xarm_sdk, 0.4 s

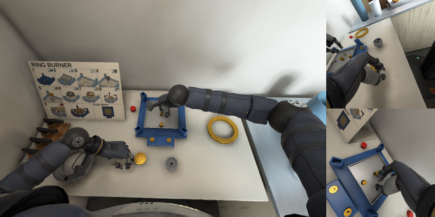R 503 35 100, -11 -7 -99, 86 49 -13, 18, tips 15 30 124, 23 63 125, 6 63 125, -10 40 66, -22 39 59. L 253 181 61, -25 -8 -97, -34 94 0, 7, tips 16 -36 124, 23 -57 125, 7 -58 126, -10 -40 59, -21 -40 53. Base. Head 6 54. Camera 122 7 672, 58 6 -81, 10 -100 0
right.set_servo_cartesian([503.3, 35.2, 99.7, -172.6, 0.7, 119.5])
right.set_gripper_position(157)
right.move_thumb(14.8, 30.3, 124.4)
right.move_index(23.4, 63.0, 125.1)
right.move_middle(6.1, 63.2, 125.4)
right.move_ring(-10.1, 40.0, 66.3)
right.move_little(-21.6, 39.4, 59.4)
left.set_servo_cartesian([253.5, 180.9, 61.0, 179.8, -15.1, -160.2])
left.set_gripper_position(61)
left.move_thumb(15.6, -35.6, 124.3)
left.move_index(23.5, -57.3, 125.2)
left.move_middle(6.7, -57.7, 125.6)
left.move_ring(-9.8, -40.2, 59.0)
left.move_little(-21.3, -39.7, 53.2)
base.move(0.0, 0.0, 0.0)
head.move(5.7, 54.5)

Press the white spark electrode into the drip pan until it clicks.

right.set_servo_cartesian([383.0, 10.1, 101.5, -176.4, 0.4, 147.1])
right.move_thumb(14.8, 29.9, 124.3)
right.move_index(23.4, 63.0, 125.0)
right.move_ring(-10.2, 40.6, 65.5)
right.move_little(-20.9, 39.5, 58.9)
left.set_servo_cartesian([333.8, 136.4, 93.8, 179.8, -15.1, -148.4])
left.set_gripper_position(0)
left.move_thumb(16.3, -47.8, 120.2)
left.move_index(22.4, -52.1, 123.4)
left.move_middle(6.1, -49.9, 121.8)
left.move_ring(-9.9, -41.3, 56.5)
left.move_little(-21.3, -40.8, 52.0)
head.move(5.6, 54.4)
